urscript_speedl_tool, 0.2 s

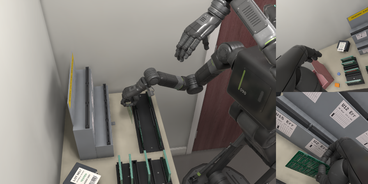R -52 1032 1029, -12 99 -2, -98 -12 -14, 0, tips 17 39 106, 19 51 108, 7 45 63, -10 42 56, -22 42 51. L 188 508 777, 0 100 0, 91 0 42, 96, tips 15 12 123, 21 -106 124, 4 -106 125, -13 -107 122, -28 -104 102. Base. Camera 1960, 0 67 74, 100 0 0

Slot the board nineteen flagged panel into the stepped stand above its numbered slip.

speedl(in_tool([0.001, 0.014, -0.069, 0.00, 0.00, 0.00]), a=5) # right
rq_move(255) # right
set_thumb([0.000, 0.000, 0.000]) # right
set_index([0.000, 0.000, 0.000]) # right
set_middle([0.000, 0.000, 0.000]) # right
set_ring([0.000, 0.000, 0.000]) # right
set_little([0.000, 0.000, 0.000]) # right
speedl(in_tool([0.000, 0.000, 0.000, 0.00, 0.00, 0.00]), a=5) # left
rq_move(0) # left
set_thumb([0.000, 0.000, 0.000]) # left
set_index([0.000, 0.000, 0.000]) # left
set_middle([0.000, 0.000, 0.000]) # left
set_ring([0.000, 0.000, 0.000]) # left
set_little([0.000, 0.000, 0.000]) # left
set_base([0.000, 0.000, 0.00])
